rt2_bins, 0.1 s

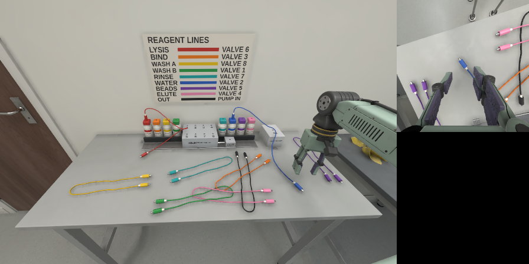R 643 -346 941, -12 0 -99, 16 99 -2, 45. Base. Head 6 36. Camera 243 9 1364, 81 8 -58, 10 -100 0

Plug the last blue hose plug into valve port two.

0 127 129 127 123 128 97 159 128 128 128 128 128
